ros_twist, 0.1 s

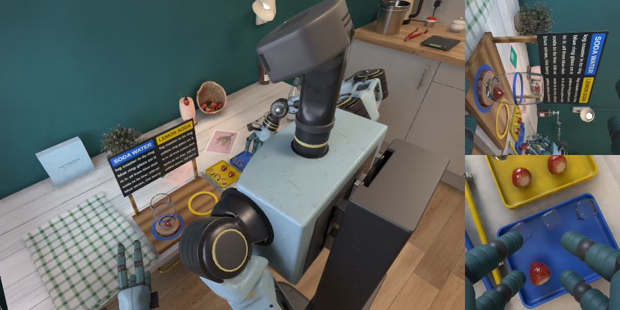R 421 -290 76, 24 44 -87, 88 -47 0, 29, tips 19 -23 132, 19 23 131, -19 23 131, -19 -23 131. L 312 308 166, 86 -51 -7, 3 -8 100, 112, tips 19 66 131, 19 -66 131, -19 -66 131, -19 66 131. Base. Camera -126 384 823, 53 -54 -65, -73 -68 -4

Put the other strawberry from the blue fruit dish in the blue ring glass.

right_twist: {linear: {x: 0.001, y: 0.002, z: -0.019}, angular: {x: 0.00, y: -0.08, z: -0.73}}
right_gripper: {position: 0.029}
right_thumb: {thumb_x: 0.000, thumb_y: 0.000, thumb_z: 0.000}
right_index: {index_x: 0.000, index_y: 0.000, index_z: 0.000}
right_middle: {middle_x: 0.000, middle_y: 0.000, middle_z: 0.000}
right_ring: {ring_x: 0.000, ring_y: 0.000, ring_z: 0.000}
left_twist: {linear: {x: 0.000, y: 0.000, z: 0.000}, angular: {x: 0.00, y: 0.00, z: 0.00}}
left_gripper: {position: 0.112}
left_thumb: {thumb_x: 0.000, thumb_y: 0.000, thumb_z: 0.000}
left_index: {index_x: 0.000, index_y: 0.000, index_z: 0.000}
left_middle: {middle_x: 0.000, middle_y: 0.000, middle_z: 0.000}
left_ring: {ring_x: 0.000, ring_y: 0.000, ring_z: 0.000}
cmd_vel: {linear: {x: 0.000, y: 0.000}, angular: {z: 0.00}}
